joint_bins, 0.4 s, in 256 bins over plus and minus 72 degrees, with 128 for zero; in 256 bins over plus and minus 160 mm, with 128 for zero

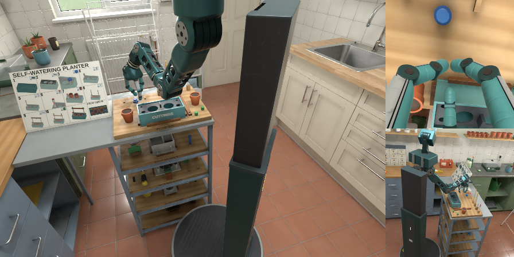R joints 31 35 84 30 -91 135, 549 -223 110, 0 -2 -100, -93 -36 1, 29, tips 0 -11 152, 9 5 153, -42 24 153. Torso joints 773. Base. Camera -188 588 661, 36 -71 -61, -90 -43 -4

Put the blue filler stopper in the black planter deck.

124 144 93 131 126 79 55 128 128 128 128 128 128 128 128 128 128 128 128 128
